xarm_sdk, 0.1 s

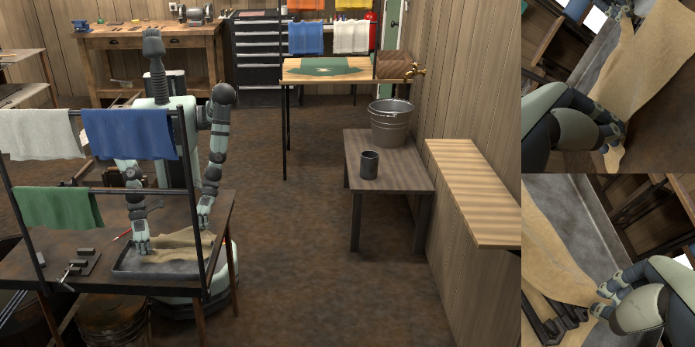R 631 -33 759, -1 0 -100, 99 16 -1, 0, tips 14 36 102, 19 46 105, 3 47 104, -10 42 102. L 508 152 759, 10 -4 -99, -93 35 -11, 0, tips 15 -40 104, 18 -46 106, 5 -36 104, -10 -38 102. Base. Camera 1912 309 1724, -88 4 -47, 7 100 -4
right.set_servo_cartesian([631.1, -32.6, 758.6, -179.2, 0.1, 99.3])
right.set_gripper_position(0)
right.move_thumb(13.7, 35.5, 102.5)
right.move_index(18.7, 46.3, 104.9)
right.move_middle(3.2, 46.8, 104.4)
right.move_ring(-10.4, 42.4, 102.4)
left.set_servo_cartesian([507.8, 152.1, 759.0, -173.6, -0.1, -110.5])
left.set_gripper_position(0)
left.move_thumb(14.7, -39.7, 104.1)
left.move_index(17.9, -45.6, 106.5)
left.move_middle(4.5, -36.4, 104.2)
left.move_ring(-10.2, -38.5, 102.4)
base.move(0.0, 0.0, 0.0)

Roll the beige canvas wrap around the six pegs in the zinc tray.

right.set_servo_cartesian([631.0, -32.5, 758.4, -179.4, 0.2, 99.4])
right.move_thumb(15.8, 54.5, 93.5)
right.move_index(16.9, 32.4, 98.7)
right.move_middle(3.9, 40.8, 102.1)
right.move_ring(-10.4, 42.3, 102.4)
left.set_servo_cartesian([507.9, 152.2, 758.9, -173.6, -0.1, -110.6])
left.move_thumb(16.7, -65.5, 90.0)
left.move_index(15.9, -24.7, 96.6)
left.move_middle(4.1, -30.4, 100.5)
left.move_ring(-10.3, -38.4, 102.4)
